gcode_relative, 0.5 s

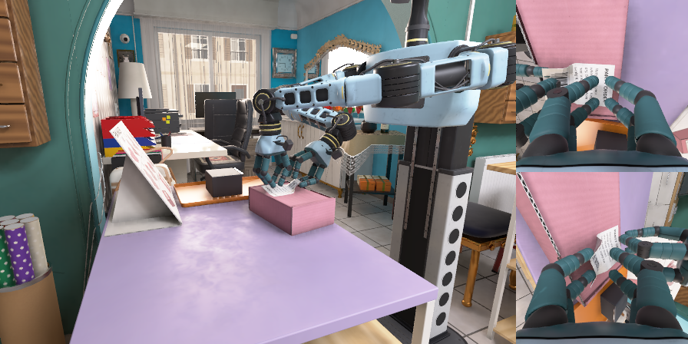R 445 -46 908, 76 -1 -65, 65 -7 76, 20, tips 18 -19 131, 19 18 131, -19 18 131, -19 -18 131. L 526 -41 910, -7 0 -100, 99 9 -7, 8, tips 18 12 131, 19 -12 131, -19 -12 131, -19 12 131. Base. Camera 908 674 1130, -41 -88 -23, -90 43 -1

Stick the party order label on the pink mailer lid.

T1 G91 G1 X0.0 Y0.0 Z0.0 A0.0 B0.0 C0.0 S19.5
T2 G91 G1 X-0.6 Y-4.4 Z-0.7 A0.0 B0.0 C0.0 S7.8
